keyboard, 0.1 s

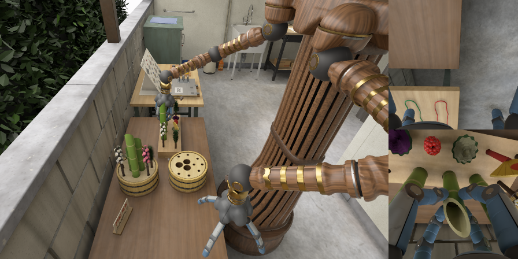R -166 829 1180, -7 99 -12, -53 -14 -83, 32, tips 0 -25 178, 26 0 179, 0 26 178, -26 0 179. L 165 777 410, 0 100 1, 65 0 76, 195, tips 0 136 159, 138 0 162, 0 -138 162, -138 0 162. Base. Camera 1004, 3 62 79, 100 -5 0

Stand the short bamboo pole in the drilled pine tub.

R> r13 x15
